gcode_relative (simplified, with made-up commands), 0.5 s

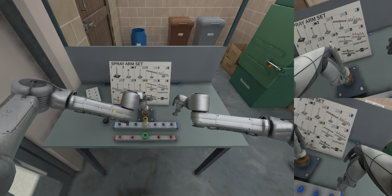R 611 -169 92, 5 33 -94, 99 -15 0, 35, tips 13 15 127, 16 87 128, 7 47 80, -11 43 71. L 635 3 89, 5 -32 -95, -99 -12 -1, 16, tips 15 -27 134, 17 -71 136, 7 -47 69, -11 -46 61. Base. Head -1 45. Camera 138 -2 661, 71 -1 -71, -1 -100 0

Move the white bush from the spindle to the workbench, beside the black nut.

T1 G91 G1 X0.0 Y0.0 Z0.0 A0.0 B0.0 C0.0 S35.5
T2 G91 G1 X-0.2 Y-0.1 Z92.6 A0.0 B0.0 C0.0 S1.0
